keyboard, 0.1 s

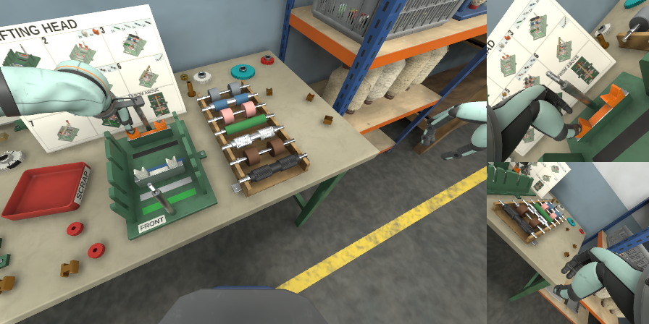R 347 273 219, 0 100 1, -41 -1 91, 23, tips 13 22 105, 18 57 106, 3 57 105. L -311 385 386, 1 100 -1, 42 -2 -91, 13, tips 11 -21 104, 13 -57 105, 5 -37 62. Base. Head 0 42. Camera 460, 0 82 57, 100 0 0

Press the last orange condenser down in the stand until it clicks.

L> x2
